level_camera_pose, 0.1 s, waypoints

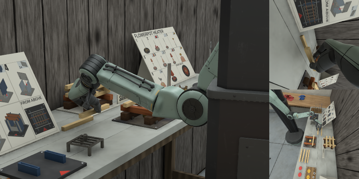R -143 418 1476, 38 71 59, -84 -1 55, 2, tips 19 39 148, 21 70 150, 8 53 79, -13 50 70. Base. Camera 488, 0 23 97, 100 0 0
R464605619538571559416499555002t500500500i500500500m500500500r500500500 B500500500

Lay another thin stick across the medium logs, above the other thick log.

R479595625539571559417500556000t502515496i502485495m500501498r500502497
